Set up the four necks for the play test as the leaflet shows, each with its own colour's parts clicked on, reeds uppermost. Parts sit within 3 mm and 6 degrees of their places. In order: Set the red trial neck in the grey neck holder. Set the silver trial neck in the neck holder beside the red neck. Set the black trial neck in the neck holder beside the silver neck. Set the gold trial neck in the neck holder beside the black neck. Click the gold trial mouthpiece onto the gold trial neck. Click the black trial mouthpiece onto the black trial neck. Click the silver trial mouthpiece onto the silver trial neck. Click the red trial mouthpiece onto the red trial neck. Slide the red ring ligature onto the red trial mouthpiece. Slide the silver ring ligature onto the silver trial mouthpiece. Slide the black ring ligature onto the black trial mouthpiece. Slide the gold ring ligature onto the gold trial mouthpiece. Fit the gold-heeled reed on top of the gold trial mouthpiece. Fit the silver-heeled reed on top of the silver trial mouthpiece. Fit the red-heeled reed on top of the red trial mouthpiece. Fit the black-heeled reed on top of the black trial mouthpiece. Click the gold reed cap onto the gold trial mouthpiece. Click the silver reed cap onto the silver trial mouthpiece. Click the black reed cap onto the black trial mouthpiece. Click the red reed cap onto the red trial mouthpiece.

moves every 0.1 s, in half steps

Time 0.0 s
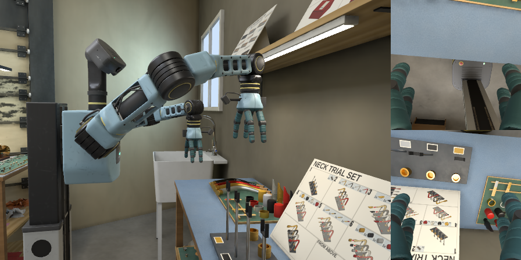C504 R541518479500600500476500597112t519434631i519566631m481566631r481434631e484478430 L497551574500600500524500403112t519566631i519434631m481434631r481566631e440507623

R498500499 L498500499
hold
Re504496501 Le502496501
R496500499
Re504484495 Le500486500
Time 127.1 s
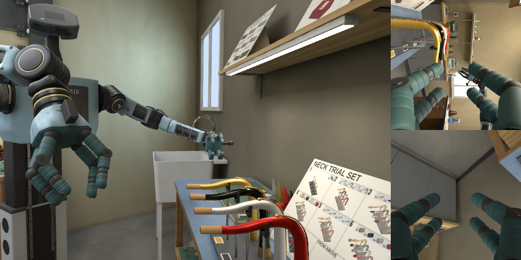C504 R457527356541582461569500572038t519473631i519527631m481527631r481473631e360473398 L521535539510503401499400497030t519523631i519477631m481477631r481523631e445510614

hold
hold
hold
hold
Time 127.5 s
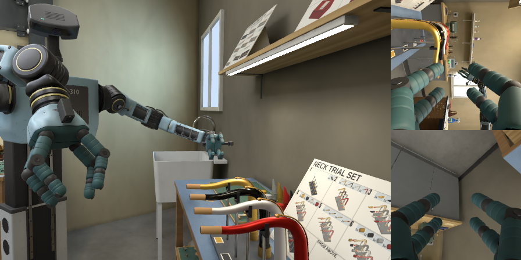C504 R456527355541582459571500571038t519473631i519527631m481527631r481473631e360473399 L521535540510503401499400497030t519523631i519477631m481477631r481523631e445510614

hold
B500502502
B502506509
R497498501 B504513520
B505520532
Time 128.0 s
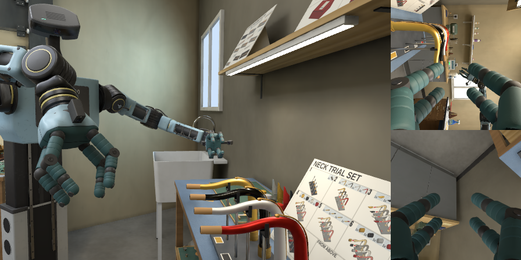C504 R462527358542582460569500573038t519473631i519527631m481527631r481473631e366473400 L522535545513503401499400497030t519523631i519477631m481477631r481523631e445510617

B507527542
B508533551
B509539559
B510543566
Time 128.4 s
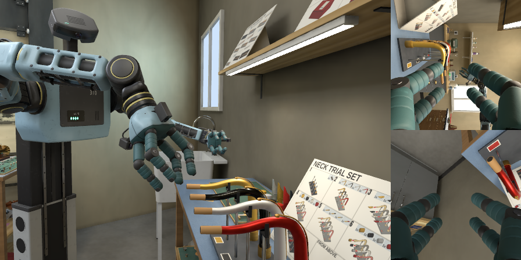C504 R496527384547582467557500582038t519473631i519527631m481527631r481473631e393473411 L528535577527503404500400497030t519523631i519477631m481477631r481523631e440510638

B511547572
B511550576
B511552579
B511553581
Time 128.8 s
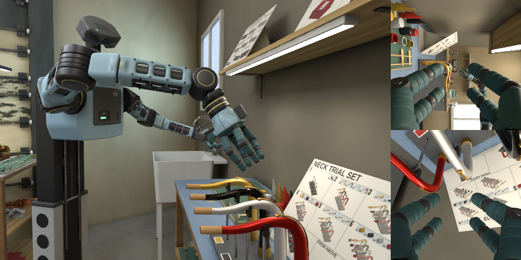C504 R538527431553582478538500592038t519473631i519527631m481527631r481473631e432473435 L527535627548503412500400497030t519523631i519477631m481477631r481523631e428510667

R495496503501500498500 B511553582
B511553581
B511551578
B510547573
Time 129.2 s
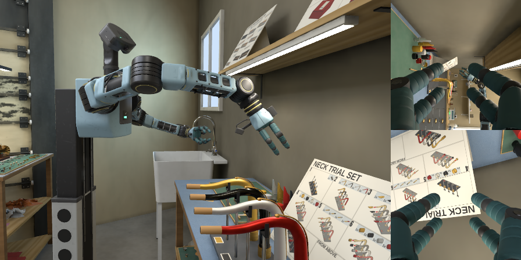C504 R570527492557582491515500599038t519473631i519527631m481527631r481473631e467473470 L513536680567503426501400497030t519523631i519477631m481477631r481523631e408510694

B510543567
B509539560
B508534552
B507528543
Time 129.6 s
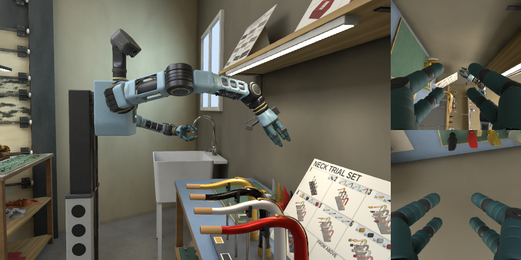C504 R585527542558582502497500600038t519473631i519527631m481527631r481473631e487473501 L495536716579503439502400498030t519523631i519477631m481477631r481523631e388510711

B506521533
B504514522
B502507511
hold
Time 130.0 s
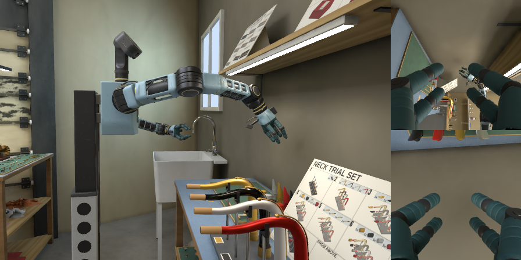C504 R588527562558581506490500599038t519473631i519527631m481527631r481473631e493474515 L486536730583503445502400498030t519523631i519477631m481477631r481523631e380510717

hold
hold
hold
hold
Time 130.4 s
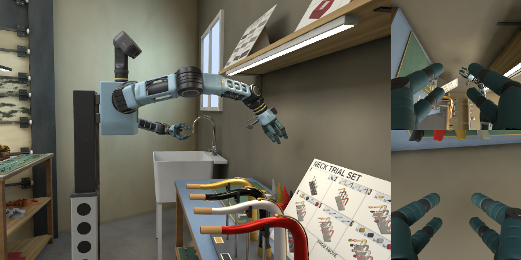C504 R588527561558581506490500599038t519473631i519527631m481527631r481473631e493473515 L486535729583503445502400497030t519523631i519477631m481477631r481523631e380510717

hold
hold
hold
R499506497
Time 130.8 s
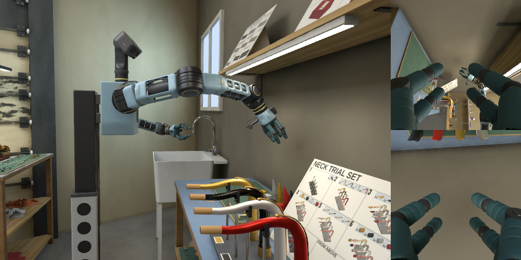C504 R588527562558581506490500599038t519473631i519527631m481527631r481473631e493473515 L486535729583503445502400498030t519523631i519477631m481477631r481523631e380510717

R501536511500498500500
R501574521
R502612520500496500500
R499638510
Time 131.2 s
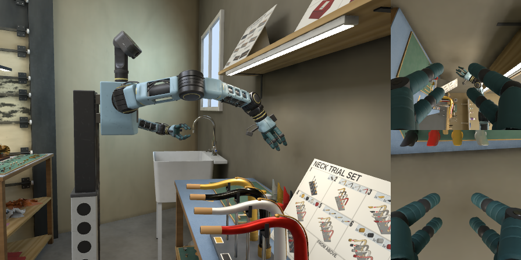C504 R589537565557582507489500599038t519473631i519527631m481527631r481473631e495478518 L486535729584503445502400498030t519523631i519477631m481477631r481523631e380510717

R497652501
R497656497
R495648496e514568540
R494632498
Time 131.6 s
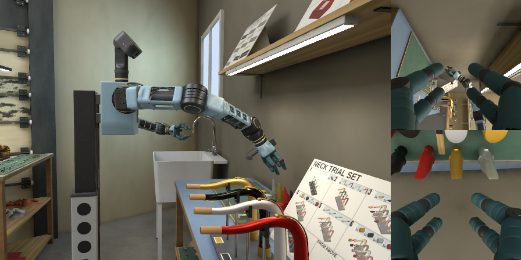C504 R589564565557582507488500599038t519473631i519527631m481527631r481473631e498489522 L486535729584503445502400497030t519523631i519477631m481477631r481523631e380510717

R496586499
R496542499
hold
R497500497
